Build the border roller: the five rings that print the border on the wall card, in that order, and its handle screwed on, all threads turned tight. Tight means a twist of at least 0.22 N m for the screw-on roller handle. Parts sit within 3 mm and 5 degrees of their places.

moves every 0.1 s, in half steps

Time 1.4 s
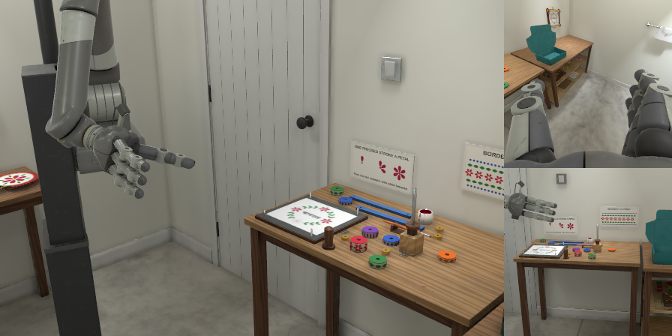C519 R447597534586527456458488410152t500408676i530590678m500590678r470590678e396492610

hold
Ri500503499r500503499
Ri500513494r500513494
Ri500520490r500520490
Ri500528482r500528482
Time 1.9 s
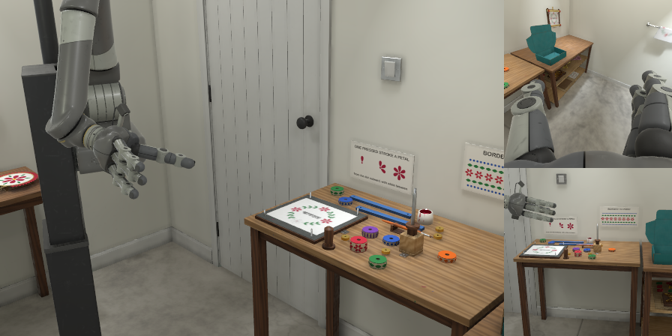C519 R447597534586527456458488410152t500408676i530605671m500590678r470605671e396492610

Ri500522485r500522485
Ri500515489r500515489
Ri500507494r500507494
hold
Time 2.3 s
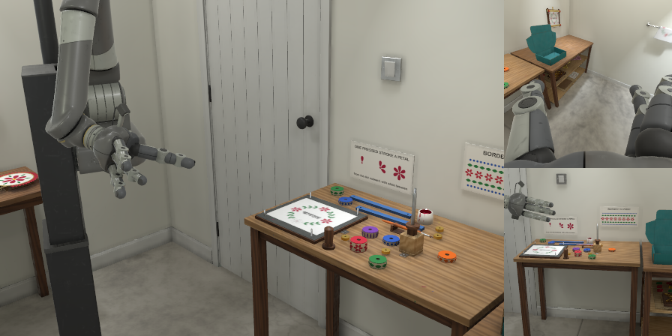C519 R447597534586527456458488410152t500407676i530624658m500590678r470624658e397492610

Rt500496498i500503497m500498500r500503497
Rt500492495i500498502m500499500r500498502
Rt500499499i500490508m500487504r500490508
Rt500505502i500491507m500486504r500491507
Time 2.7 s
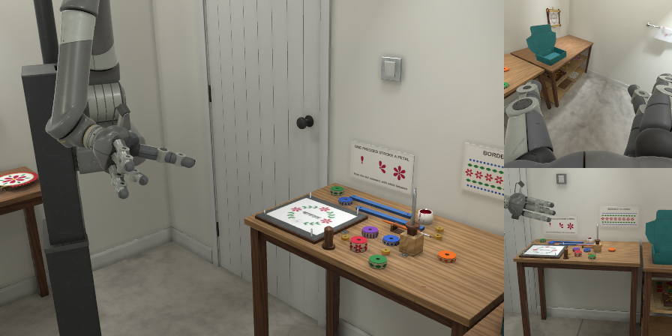C519 R447597534586527456458488410152t500403673i530619662m500587679r470619662e396492610

Rt500509504i500487509r500487509
Ri500487508m500491502r500487509
Rt500506502i500486508m500493501r500486508
Rt500504501i500487507m500494500r500486508
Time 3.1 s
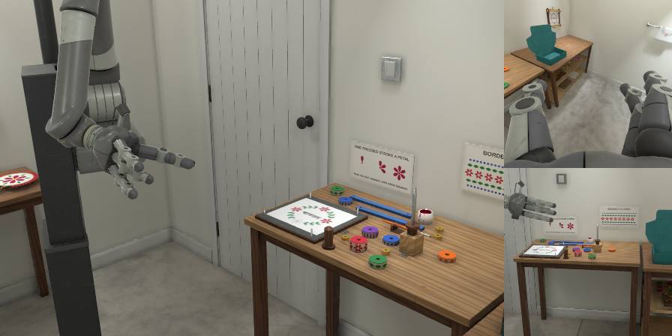C519 R447597534586527456458488410136t500412677i530601674m500571683r470601674e396492610

Rt500504501i500489505m500495500r500486507
Rt500504501i500492504m500495500r500485506
Rt500504501i500494502m500495500r500485506
Ri500494502m500495500r500485505
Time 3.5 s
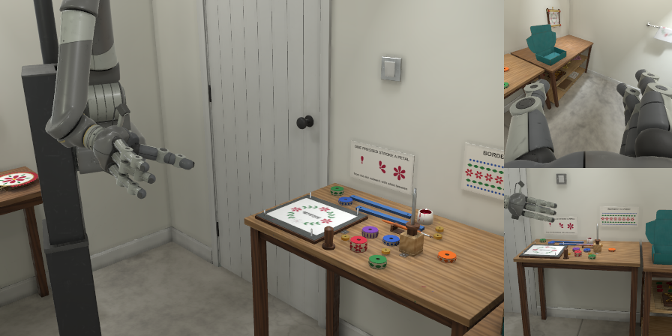C519 R447597534586527456458488410126t500416678i530591678m500565683r470584682e396492610

Rt500504501i500496501m500495500r500485504
Rt500504500i500495501m500496499r500485504
Rt500504500i500495501m500496499r500485503 B502500497
Rt500505501i500495501m500496499r500485503 B506500488
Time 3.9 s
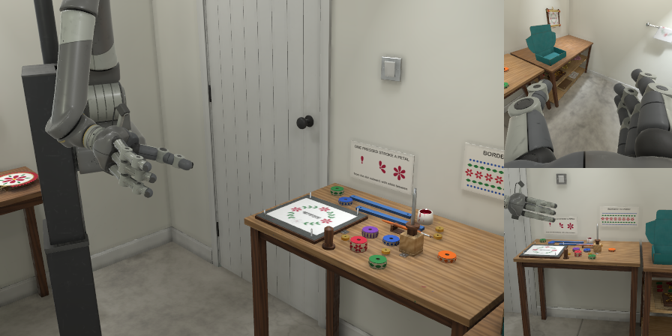C519 R446597534585527456457488410116t500421679i530584680m500560682r470566686e397492610

Rt500507501i500495501m500495499r500484502 B512500476
Rt500507501i500495501m500495499r500484501 B517499465
R500500500t500506500i500495501m500495499r500484501 B523499454
Rt500506500i500496500m500495499r500484500 B527499446
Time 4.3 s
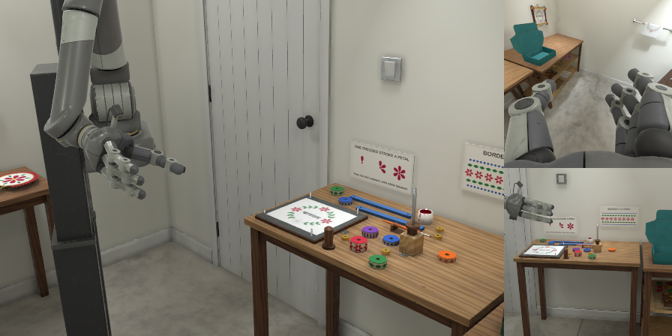C519 R441597528579527446447488416103t500428680i530579681m500554681r470547688e400492610

Rt500506500i500496500m500495499r500485499 B531498439
Rt500507500i500496500m500496499r500485499 B534498432
Rt500507499i500495500m500496498r500485498 B536498428
Rt500508499i500495500m500496498r500485498 B537497425
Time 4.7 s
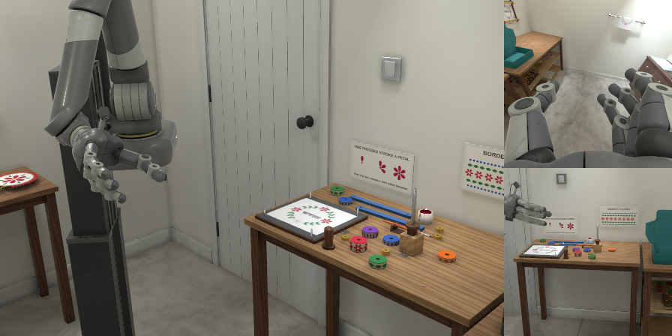C519 R430597520566527430430488429090t500435679i530573681m500548679r470529687e408492609

R498500499t500509499i500495500r500485497 B538497424
Rt500510499i500495500r500485496 B538497427
Rt500510498i500495500r500485496 B536498430
Rt500509497i500496499r500486495 B533498434
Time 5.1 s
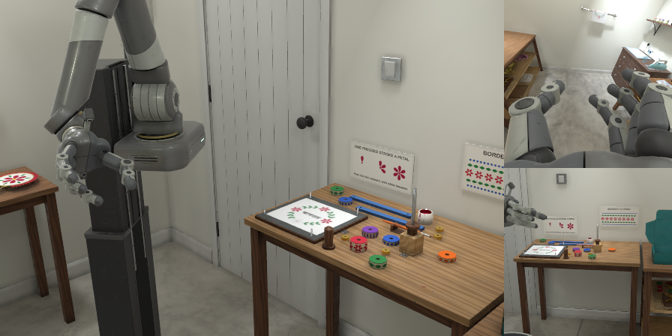C519 R417597514549527417416488447077t500446678i530567681m500546678r470511683e415492605

Rt500507498i500496499r500486495 B530498440
Ri500496499r500486494 B527498448
Ri500495499r500487494 B522499458
R503500499i500495499r500490494 B516499468
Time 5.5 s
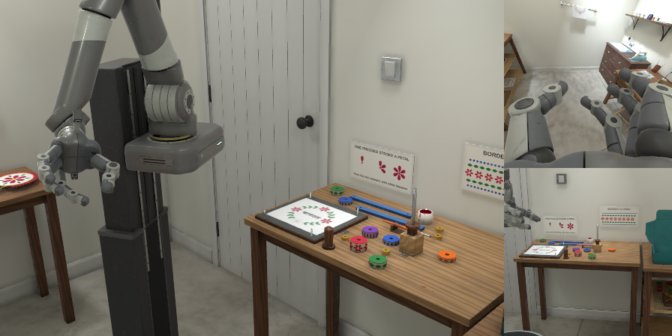C519 R408597512535527410409488460072t500451676i530561680m500546678r470495676e420492602

R500500500i500495499r500493495 B511499478
Ri500495499r500495496 B505499489
R502500501i500496499r500496496
Ri500497499r500496496
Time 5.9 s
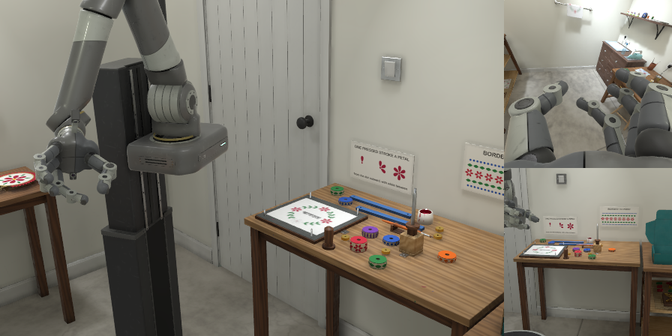C519 R407598511533527409408488463072t500451676i530556678m500546678r470488670e422492601

Rr500497496
Rr500497496
Rr500497496
Rr500497496
Rr500497496
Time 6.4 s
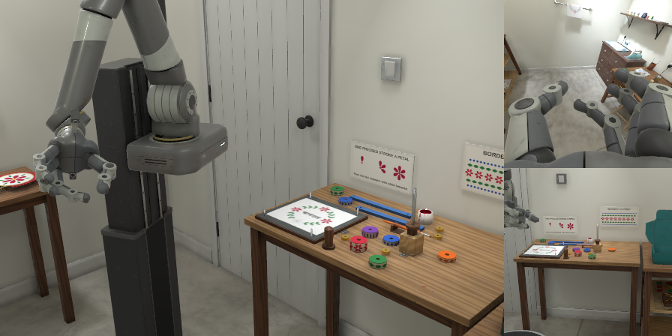C519 R406598511533527409408488463072t500451676i530555678m500546678r470483664e422492601

Rr500497496
Rr500497496
Rr500498496 B500500500
Rr500498496
Rr500498496
R499502497502502501500r500498496
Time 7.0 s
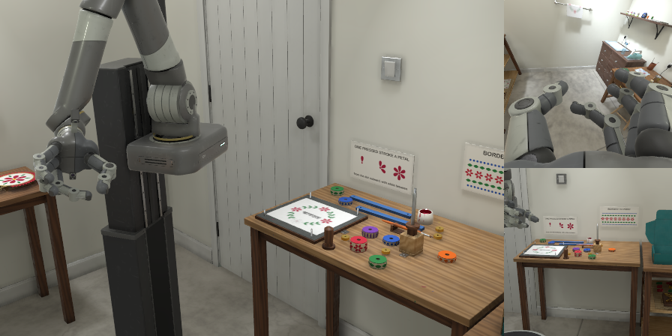C519 R406598511533527409408488463072t500451676i530555678m500546678r470479657e422492601

R497504494r500498496
R497504492503502499500r500498496
R496506491504504500500r500498496
R495508488504504500500r500499496
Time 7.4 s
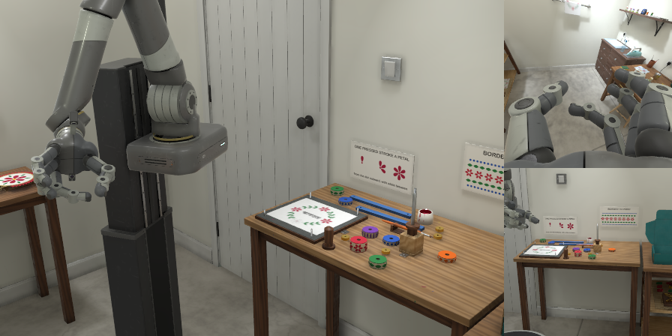C519 R406599510531529409407489465072t500451676i530555678m500546678r470477652e422492601

R494508486504506500500r500499496
R493510483506506501500r500499496
R493510483506506501500r500499496
R493510483508508502500r500499496e514500494
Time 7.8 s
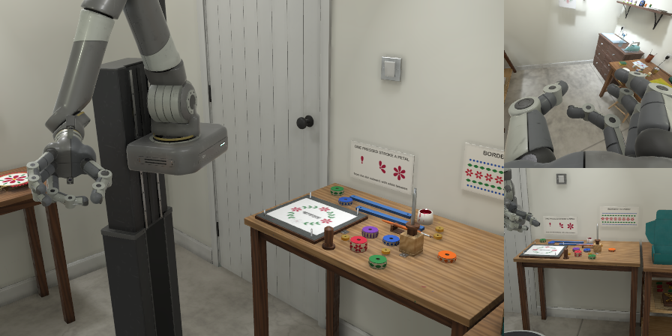C519 R404601506527533410406490468072t500451676i530555678m500546678r470476647e423492599

R493512483509510500500r500499496e517500493
R493514478509510500500r500499496e515502492
R491514477508510502500r500499496e514502494
R493514478511510501500r500499496e514500494
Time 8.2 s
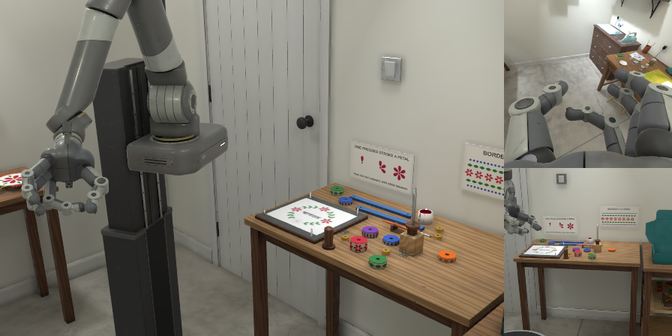C519 R402604501520539410404491475072t500451676i530555678m500546678r470474642e427492597

R493514478511512501500r500499496e517500493
R494516477511514501500r500500496
R496516478511514501500r500500496
R496516478512514502500r500500496
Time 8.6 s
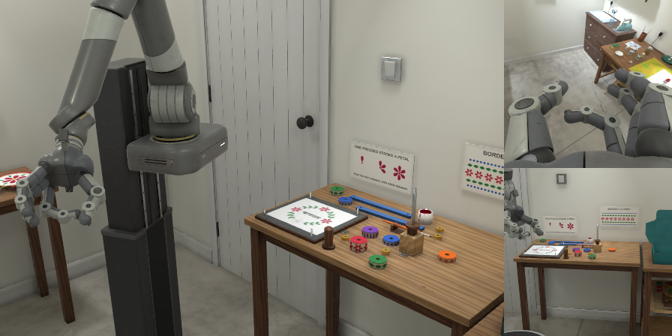C519 R401607497513546412402492482072t500451676i530555678m500546678r470474638e430493596

R496516478512514502500r500500495e524502492
R499514477513514500500r500500495e527502492
R502514479513516500500r500500495e526502493
R504514479512516502500r500500495e525502495
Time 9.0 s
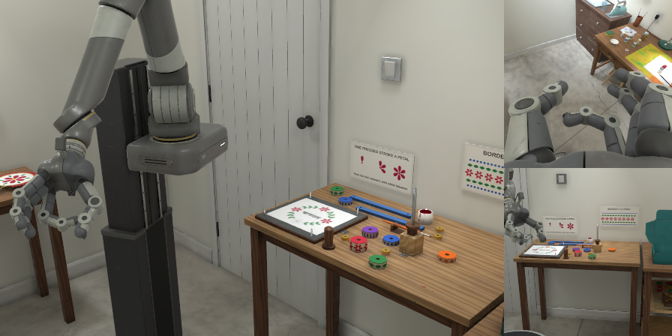C519 R400612491502555417400493493072t500451676i530555678m500546678r470474631e435493594

R507514483513518500500r500500495e527502496
R508512484513518500500r500500495e530502495
R513512484513518500500r500500495e530502495
R515512488513518500500r500500496e531502496
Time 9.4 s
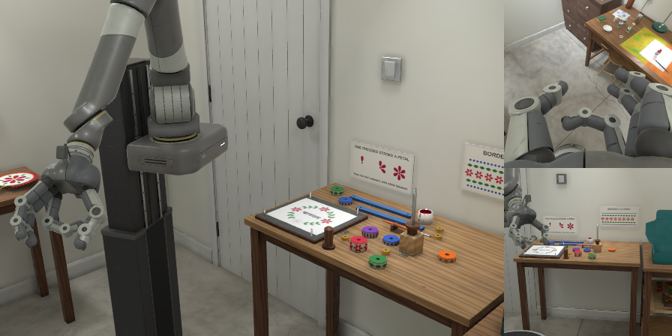C519 R402615488491563423400493506072t500451676i530555678m500546678r470474625e441494593

R519510490513518500500r500501496e532502499
R526510493516518499500r500501496e534502500
R530508495516520499500r500501496e536502501
R534506500514520498500
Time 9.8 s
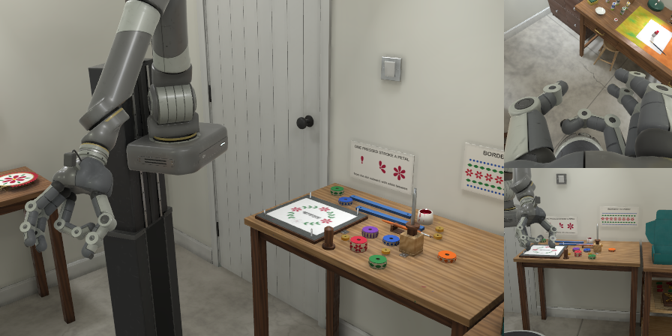C519 R407617486481572433402493519072t500451676i530555678m500546678r470475620e448494592

R538506504514520498500r500500499
R544506507514520498500
R551504511515518497500
R555504515517518498500
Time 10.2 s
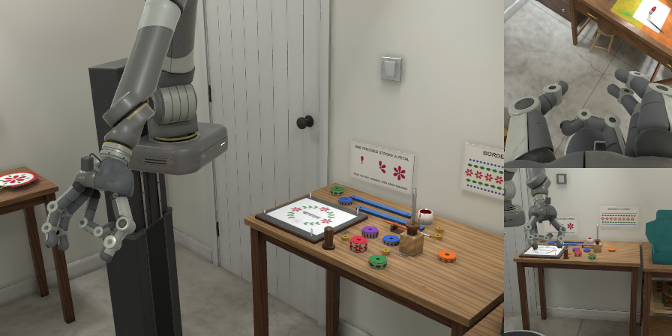C519 R417619488474579445406492533072t500451676i530555678m500546678r470475619e456495594

R560500520517520498500
R570500525518520496500
R580502528516518495500
R589504533516516495500e541506517
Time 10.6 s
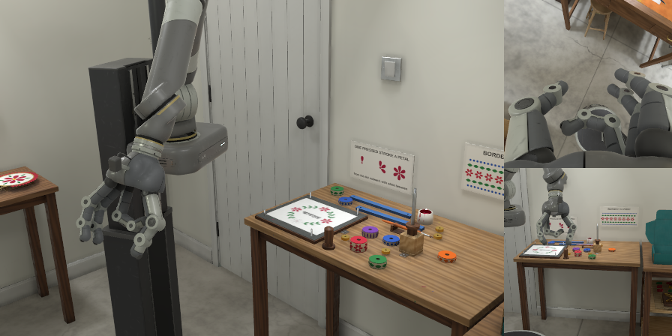C519 R432619494469586459411490545072t500451676i530555678m500546678r470475619e464496597

R602504537516512495500e542508519
R617508540513506496500e541506521
R622510543511504497500
R626512548511502497500
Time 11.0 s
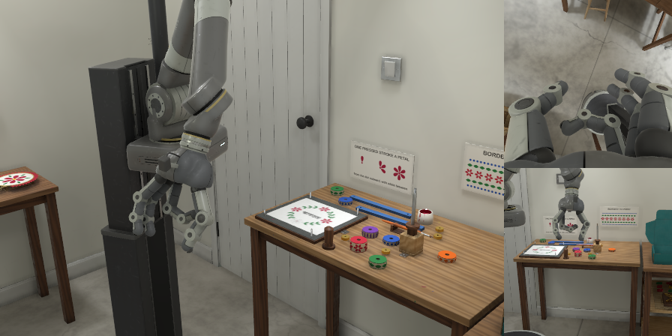C519 R457621503470591470414488550072t500451676i530555678m500546678r470475619e474497602

R628514558511500497500
R623514566510500498500
R618510573510500498500
R615510578509500500500
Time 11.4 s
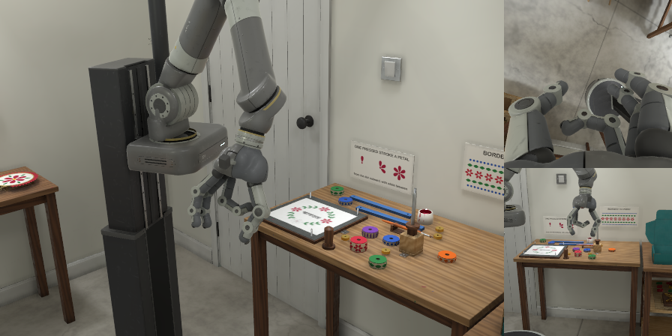C519 R484624518471593477414485549072t500451676i530555678m500546678r470475619e482499609

R609510586511502501500
R601510591510500503500
R596506593507498504500
R591504595507496504500
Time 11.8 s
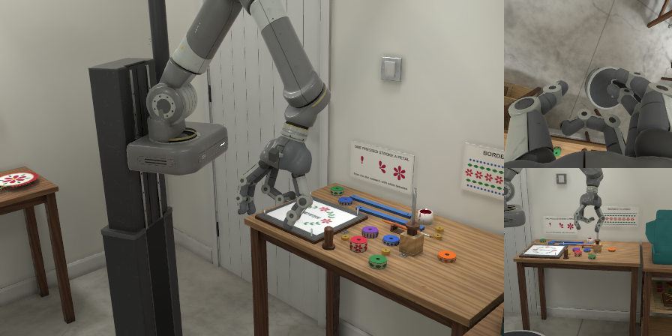C519 R508625538469593482415480548072t500451676i530555678m500546678r470475619e490500618

R587504593505494503500
R583504591504490505500
R578504593502486505500e527512552
R574504592500486504500
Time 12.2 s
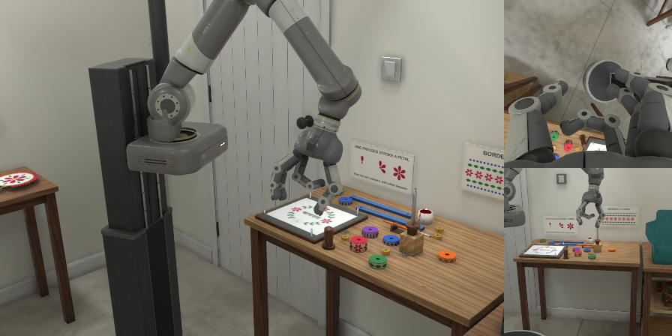C519 R526626559466592482412476541072t500451676i530555678m500546678r470475619e495502629

R568502594500486504500
R561502595500484504500
R557502595500484504500
R554502596498486504500
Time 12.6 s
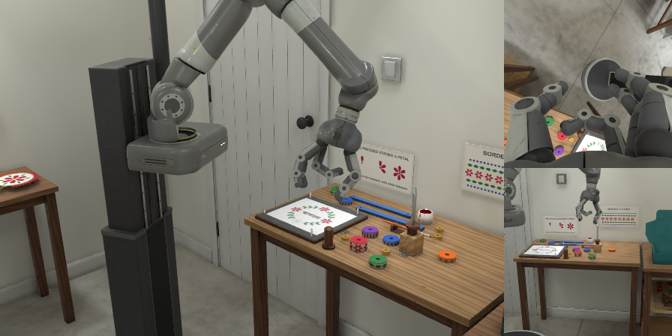C519 R539627578466591478409473532072t500451676i530555678m500546678r470475619e498505639

R554504591496484503500e512516556
R554504582495482502500e512518558
R559506578492480498500e510518555
R563506574492478494500e508520554
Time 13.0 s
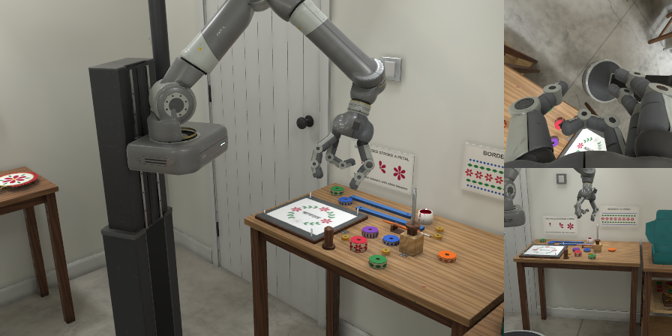C519 R553628600468589468406473519072t500451676i530555678m500546678r470475619e500508652

R566506568492478494500e506522553
R566506568491478491500e507522551
R568508569491476491500e503522551
R564506572491476491500e500522552
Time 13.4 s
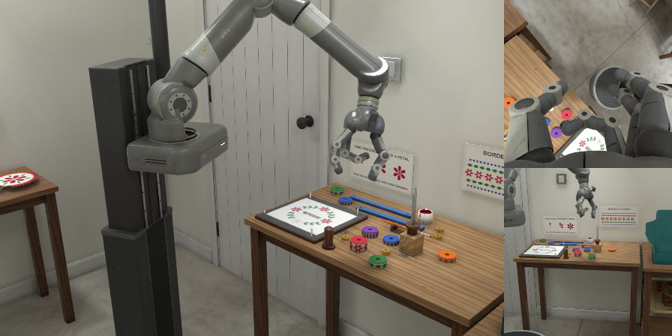C519 R568629615480588458402480504072t500451676i530555678m500546678r470475619e502514664

R559506573492476489500e496522552
R553504575494478490500e493520548
R546504576494478490500e492518545
R543504577494478490500e490518545
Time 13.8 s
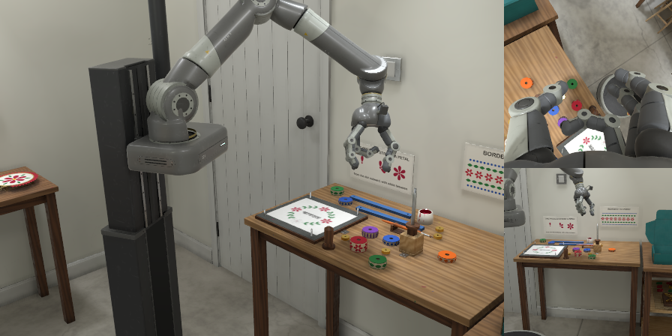C519 R581630632494587451402486488072t500451676i530555678m500546678r470475619e501518675

R539504577496480491500e490520545
R535504575496480491500
R532504573496482491500
R527504570497484492500
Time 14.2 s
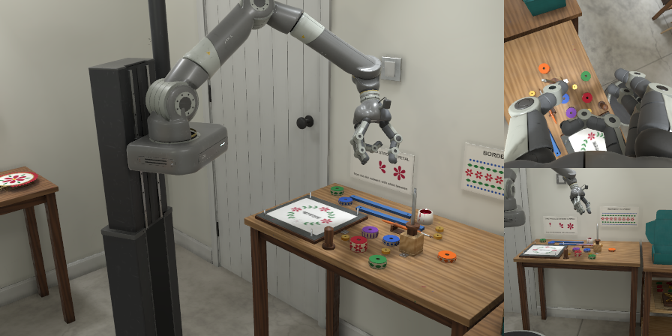C519 R589631649507585447404492474072t500451676i530555678m500546678r470475619e498523684

R524502567497484494500
R520502562497484494500
R516502560498486495500
R513502557498486495500e484514530
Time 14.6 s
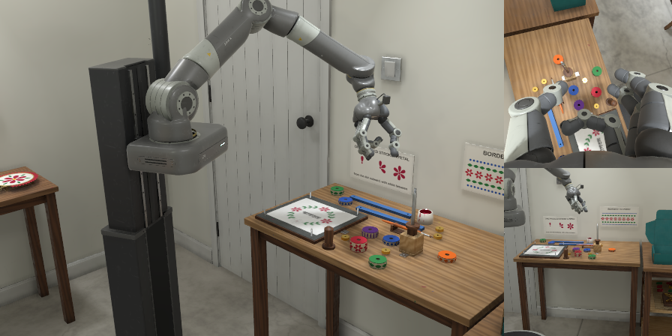C519 R594631663517583447407495463072t500451676i530555678m500546678r470475619e496526690

R512502551498488495500
R509502548498490495500
R507502542500490496500
R506502537500490496500
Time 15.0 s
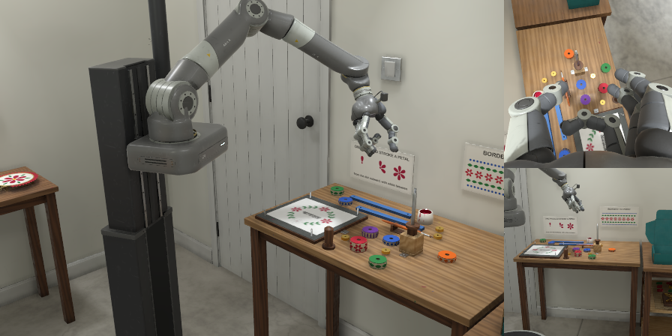C519 R596632674525582448411498455072t500451676i530555678m500546678r470475619e493529696

R504500531499492497500
R502500526499494497500
R501502519
R501502512501498498500
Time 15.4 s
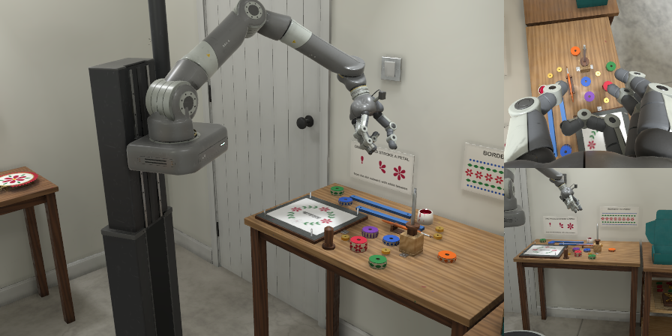C519 R597632680529581448413500451072t500451676i530555678m500546678r470475619e492530698

R501500507
hold
hold
hold
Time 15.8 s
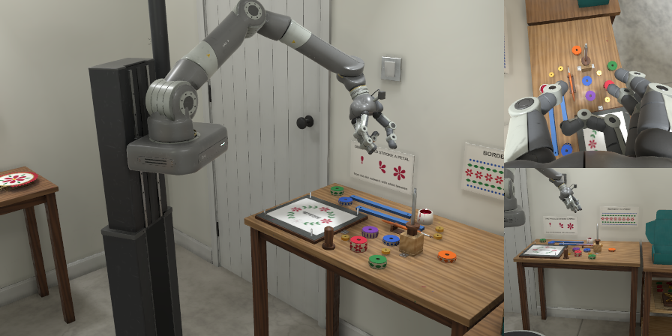C519 R597632681529581449413500450072t500451676i530555678m500546678r470475619e492530698

R502514496e498514512
R503530495e499530524
R506552492e503544529
R508570489e508558531
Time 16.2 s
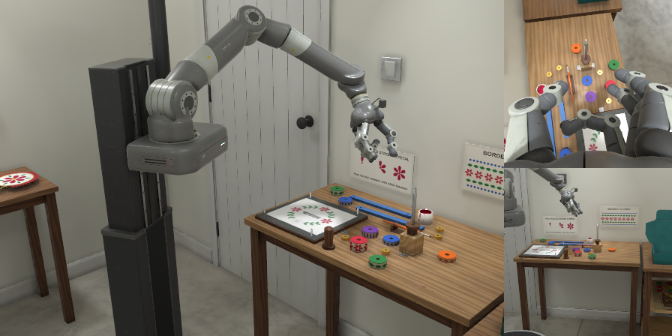C519 R598641680529581449413500451072t500451676i530555678m500546678r470475619e492536702

R508584484500498500500e507574538
R508590484e507584538
R510592485e507590533
R510592485e506592528
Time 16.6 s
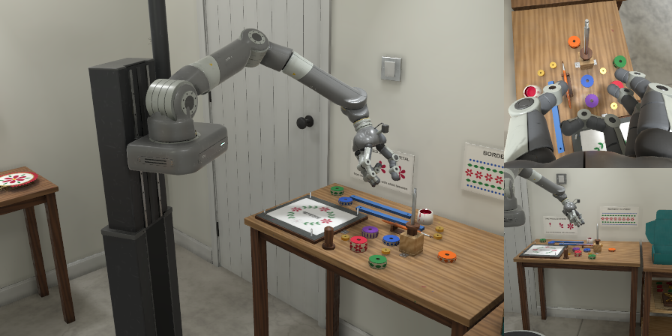C519 R601661677529581449413500450072t500451676i530555678m500546678r470475619e494555710

R509594482e509590518
R508592484
R508586484e514568498
R507576486e513566498
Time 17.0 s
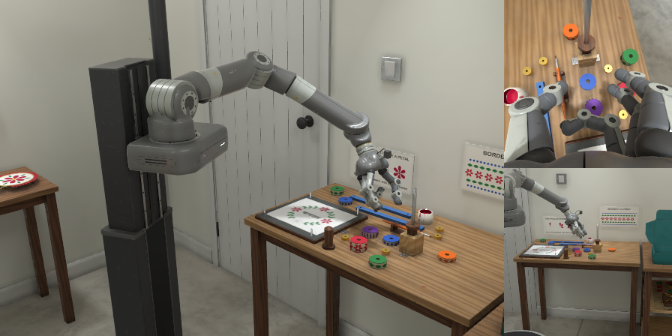C519 R602681673529581449413499450072t500451676i530555678m500546678r470475619e497573712

R505556491
R503536495
R502516496
R499504497500498500500
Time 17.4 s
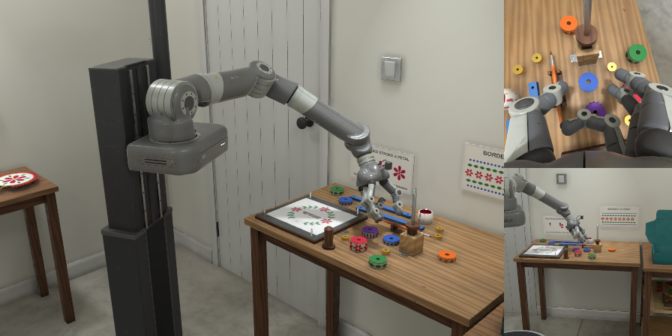C519 R603688672529581449413500450072t500451676i530555678m500546678r470475619e499581711

hold
hold
hold
hold
hold
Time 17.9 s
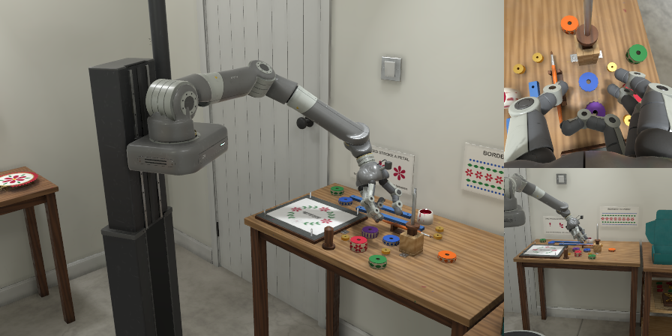C519 R603688672530581449414500449072t500451676i530555678m500546678r470475619e498580711

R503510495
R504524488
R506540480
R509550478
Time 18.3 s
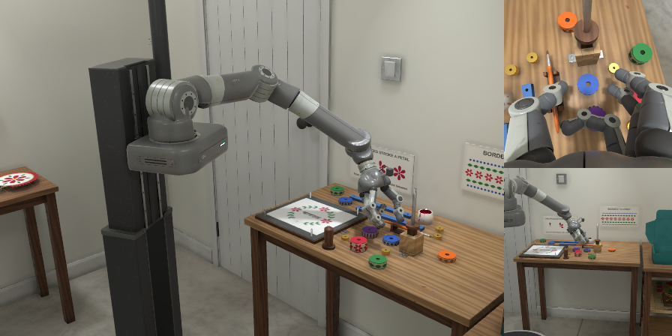C519 R604695669530581449414499449072t500451676i530555678m500546678r470475619e500584710

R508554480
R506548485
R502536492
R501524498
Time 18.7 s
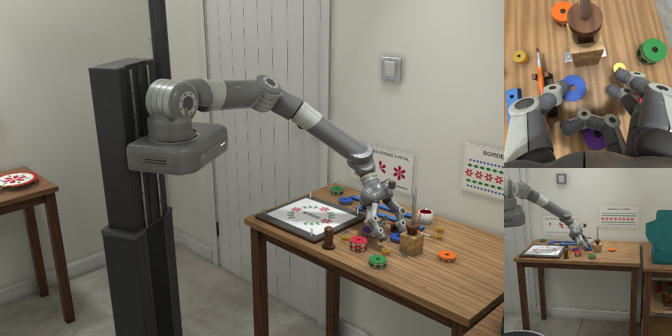C519 R606703666531580449414501449071t500452676i530555678m500546678r470475619e503592707

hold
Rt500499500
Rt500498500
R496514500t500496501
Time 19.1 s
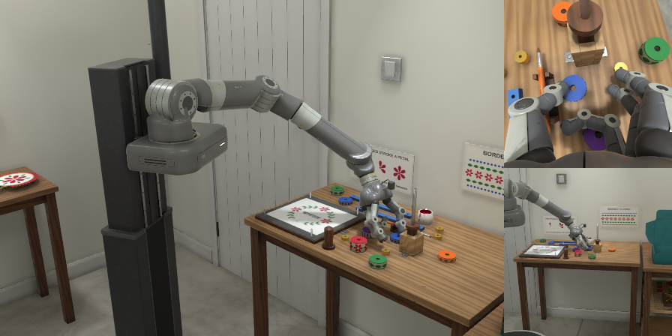C519 R606704666532580450414502449071t500453675i530555678m500546678r470475619e503592707

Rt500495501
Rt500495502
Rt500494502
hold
